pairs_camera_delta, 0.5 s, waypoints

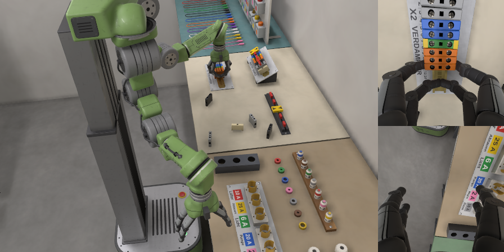R 43 295 1060, 7 75 65, 95 -25 18, 126, tips 18 -74 147, 18 74 147, -18 74 147, -18 -74 147. L 163 -269 1859, 8 74 67, 99 -13 1, 44, tips 19 28 144, 18 -32 143, -18 -5 139, -18 4 139. Base. Camera 1057, -7 -76 -65

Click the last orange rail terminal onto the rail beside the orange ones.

R: position x=+2 y=-2 z=+1 rotation rx=-0.1 ry=-0.1 rz=+0.1 index index_x=+0 index_y=+0 index_z=+0 middle middle_x=+0 middle_y=+0 middle_z=+0 ring ring_x=+0 ring_y=+0 ring_z=+0 | L: position x=+1 y=-3 z=-1 rotation rx=+0.1 ry=-0.2 rz=+0.0 grip=-2 thumb thumb_x=+0 thumb_y=+1 thumb_z=+0 index index_x=+0 index_y=-1 index_z=+1 middle middle_x=+0 middle_y=+0 middle_z=+0 ring ring_x=+0 ring_y=+0 ring_z=+0 | base forward=+0 left=+0 turn_left=+0.0
